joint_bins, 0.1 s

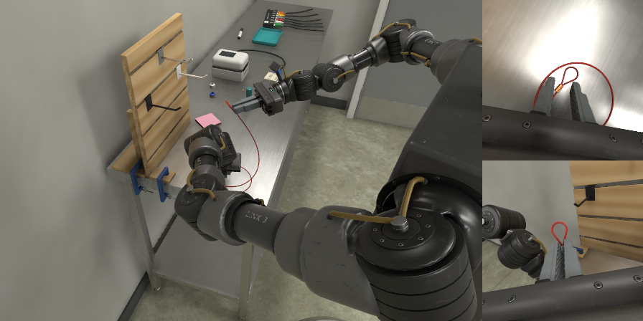R joints 73 53 -103 108 11 -1 -108, 599 -144 1103, 55 81 -20, 83 -56 0, 7. L joints 59 -3 -73 54 -50 -28 -113, 613 -98 877, 28 -41 -87, -82 -58 0, 24. Torso joints 849. Base. Camera 110 523 1652, 42 -61 -67, -80 -60 3

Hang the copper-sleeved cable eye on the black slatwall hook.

128 128 128 128 128 128 128 0 128 126 127 122 131 130 125 57 128 128 128 128
